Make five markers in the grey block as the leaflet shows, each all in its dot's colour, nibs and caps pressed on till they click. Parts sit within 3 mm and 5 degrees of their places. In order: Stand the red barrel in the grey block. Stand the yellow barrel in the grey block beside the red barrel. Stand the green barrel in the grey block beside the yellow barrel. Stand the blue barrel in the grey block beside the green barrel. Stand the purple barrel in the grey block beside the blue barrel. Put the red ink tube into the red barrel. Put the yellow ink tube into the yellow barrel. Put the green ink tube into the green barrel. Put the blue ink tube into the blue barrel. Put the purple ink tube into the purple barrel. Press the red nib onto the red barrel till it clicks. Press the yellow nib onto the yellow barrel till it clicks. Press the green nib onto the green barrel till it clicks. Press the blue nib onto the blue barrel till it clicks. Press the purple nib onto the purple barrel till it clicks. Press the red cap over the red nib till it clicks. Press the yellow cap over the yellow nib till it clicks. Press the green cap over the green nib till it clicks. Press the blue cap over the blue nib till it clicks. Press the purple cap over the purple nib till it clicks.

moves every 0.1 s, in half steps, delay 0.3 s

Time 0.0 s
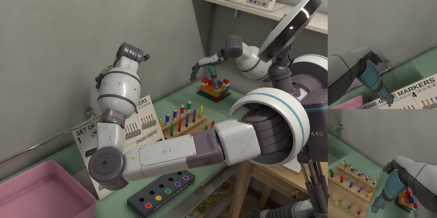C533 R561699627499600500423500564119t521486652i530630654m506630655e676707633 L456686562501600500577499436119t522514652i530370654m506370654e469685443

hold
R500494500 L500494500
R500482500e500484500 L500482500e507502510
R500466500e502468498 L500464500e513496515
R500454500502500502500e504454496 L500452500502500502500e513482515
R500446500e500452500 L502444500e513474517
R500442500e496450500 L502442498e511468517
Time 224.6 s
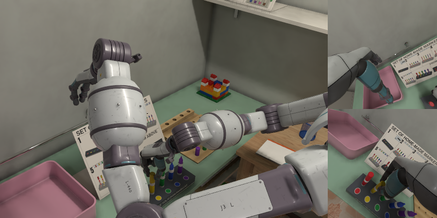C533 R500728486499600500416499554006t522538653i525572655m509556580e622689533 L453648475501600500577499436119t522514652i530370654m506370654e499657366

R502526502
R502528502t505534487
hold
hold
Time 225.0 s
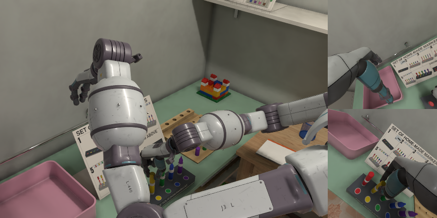C533 R500728486498600500416499554005t520539652i524572655m509556579e622689534 L453648475501600500577499436119t522514652i530370654m506370654e499657366

R500516502
R500508502t505530489i506469486m500500499
R500502502t505527491i505472488
R500498502t505525492i505474490
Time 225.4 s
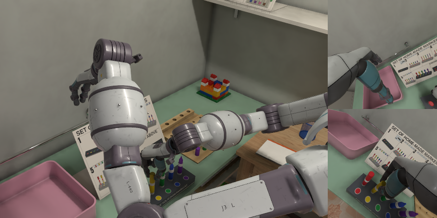C533 R500729486498600500416499554005t520538652i524572655m509556579e622689534 L453648474501600500577499436119t522514652i530370654m506370654e499657366

R500494502t505524493i504476491
R502490500t505523493i501477491
Rt506522494i498479491
R500496500t507521493
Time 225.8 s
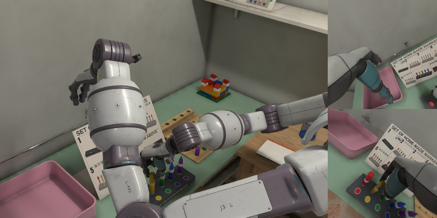C533 R500728486499600500416499554005t519538653i528572655m509556578e621689534 L453648475501600500577499436119t522514652i530370654m506370654e498657366

Rt507521494i500480492
hold
hold
R500502500i503481493
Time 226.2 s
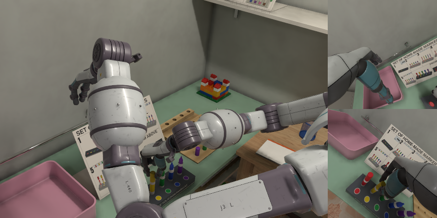C533 R501727486499600500416499554006t518537653i526571655m509556578e621689534 L453648475501600500577499436119t522514652i530370654m506370654e498657366

R500508500
R500514498
R500512498
hold
